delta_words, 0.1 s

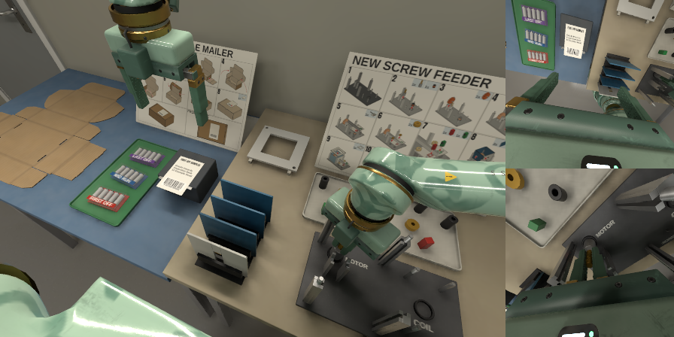R 177 467 198, 0 100 0, 61 0 -79, 11. L -138 249 344, 0 100 0, 92 0 -39, 110. Base. Camera 1383, 0 76 65, 100 0 0

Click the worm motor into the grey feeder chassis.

R down 5 away 1 tipaway 0 close 11 L right 0 tipaway 0
